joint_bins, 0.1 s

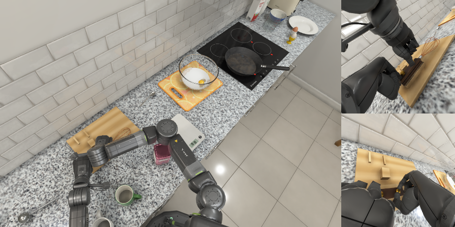R joints 90 44 -85 90 52 -104 104, 560 -321 48, 0 0 -100, 45 -89 0, 2, tips 19 34 106, 18 59 109, 7 44 63, -10 41 57, -22 41 51. L joints 82 -4 -85 57 77 -21 1, 591 -248 55, 25 -45 -86, -42 74 -52, 0, tips 21 -44 80, 17 -51 125, 6 -44 75, -10 -40 66, -22 -38 60. Torso joints 272. Base. Camera 211 -42 1046, 8 -52 -85, -95 -30 10

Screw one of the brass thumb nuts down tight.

128 128 128 128 127 128 129 0 128 128 128 128 129 129 128 129 128 128 129 127 128 129 127 128 128 128 128 128 128 128 0 128 128 128 128 128 128 128 128 128 128 128 128 128 128 128 128 128 128 128
